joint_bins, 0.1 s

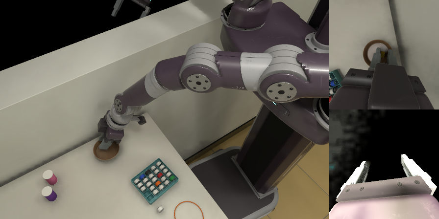R joints 76 58 5 96 64 49 1, 306 -543 213, 64 23 -73, 62 -71 32, 94. L joints -41 101 -13 54 139 -17 -117, 546 -167 38, 44 -12 -89, -27 -96 0, 22. Torso joints 863. Camera 563 338 856, -26 -54 -80, -90 43 1

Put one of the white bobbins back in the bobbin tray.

128 128 128 128 128 128 128 255 128 128 128 128 128 128 128 59 128
